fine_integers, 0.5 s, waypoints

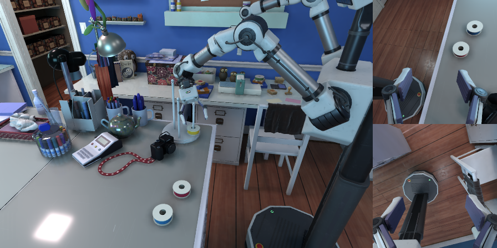R 563 -248 322, 0 0 -100, 0 -100 0, 96. L 502 411 221, -56 51 -65, 79 56 -24, 74. Camera 120 1090 684, 45 -72 -53, -85 -53 -1
56341,-24846,32214,-31404,-5,43,9600,50203,41074,22124,-11572,-19744,-2113,7443

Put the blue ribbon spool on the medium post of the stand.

56372,-24745,32220,-31417,-4,30,9600,48475,54501,15341,-11562,-20250,-2662,7443
